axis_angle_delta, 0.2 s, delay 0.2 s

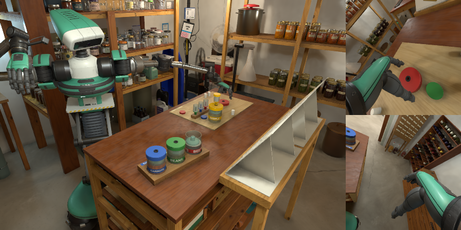R 375 -211 358, 0 0 -100, 100 0 0, 96, tips 15 -12 123, 21 106 124, 4 106 125, -13 107 122, -28 104 102. L 98 908 53, 1 1 -100, -7 -100 -1, 96, tips 15 10 124, 24 -102 126, 6 -104 125, -10 -40 66, -21 -39 60. Base. Camera 1440 76 686, -85 28 -45, 31 95 0

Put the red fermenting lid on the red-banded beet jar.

right position: 0.0 0.0 0.0
left position: 0.1 0.0 -2.4; gripper: 8.6; thumb: 0.0 -0.7 0.1; index: 0.0 0.3 0.0; middle: 0.0 0.5 0.0; ring: 0.0 0.0 -0.1; little: 0.0 0.0 0.0
base: 0.0 0.0 0.0
